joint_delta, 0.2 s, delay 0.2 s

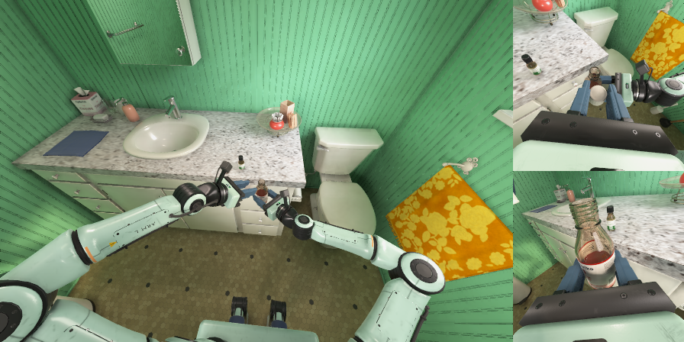R joints 47 60 79 124 20 -28 80, 442 21 56, 70 67 -26, 70 -72 1, 52. L joints 85 21 111 120 147 -18 -12, 386 63 178, 59 -59 -54, -71 -71 0, 31. Torso joints 263. Camera 34 6 672, 66 6 -75, 8 -100 0

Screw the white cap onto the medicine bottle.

R516500507523496501501490 L501499501501500500501490
